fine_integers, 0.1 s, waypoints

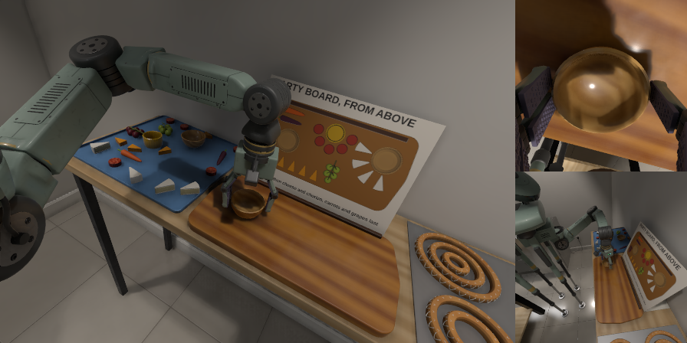R 482 -332 56, 0 0 -100, 1 -100 0, 89. Base. Camera 83 -346 435, 81 1 -58, 13 -98 16
48201,-33168,5643,-31376,-155,46,8873,0,0,0

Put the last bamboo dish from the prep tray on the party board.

48255,-33131,7304,-31416,4,2,8876,-69,65,0
